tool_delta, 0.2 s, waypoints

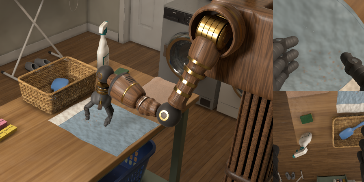R -42 562 1933, 0 100 0, -61 0 -79, 126, tips 0 -75 145, 23 74 147, 0 74 147, -23 74 147. L -129 1066 1538, -14 99 -2, -99 -14 8, 69, tips 0 46 146, 23 -40 147, 0 -40 147, -23 -41 147. Camera 1129, 2 51 86, 100 -5 0

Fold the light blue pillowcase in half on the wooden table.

R501500500500500500500 L539469500493500516497t500496500i500500500m500500500r500501500
